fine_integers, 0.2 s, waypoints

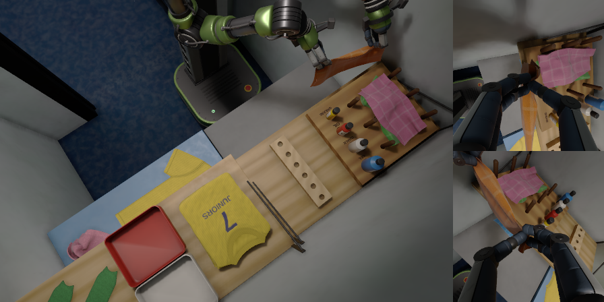R 505 99 492, 72 26 -64, 63 -63 45, 0, tips 0 -11 143, 12 -1 145, -12 2 143. L 540 274 491, 33 21 -92, 92 -29 26, 0, tips 0 7 141, 12 -4 145, -12 -5 144. Base. Camera 700 -405 1376, -16 10 -98, 57 82 0
50515,9884,49220,24195,12929,12676,0,0,-1119,14251,1151,-130,14523,-1152,195,14326,54036,27392,49062,24177,18494,6158,0,0,724,14148,1151,-444,14477,-1152,-451,14410,0,0,0

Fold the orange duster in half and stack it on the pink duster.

52555,10927,52664,26430,10922,12541,0,0,358,13555,1151,-1623,13722,-1151,-488,13989,58462,27470,52567,24435,18430,6021,0,0,-402,13611,1151,714,13938,-1151,473,13976,13,-41,-1
